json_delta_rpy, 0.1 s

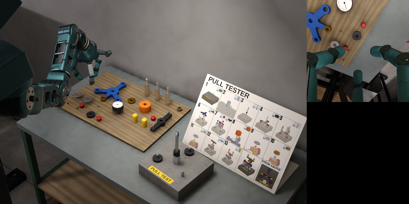R 638 197 217, 0 -1 -100, -99 15 0, 52, tips 0 -35 153, 29 17 152, -30 17 152. Base. Camera -562 -813 1271, 68 40 -61, 50 -87 -1

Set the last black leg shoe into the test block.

{"arm": {"position": {"x": -0.3, "y": 1.4, "z": 0.7}}}
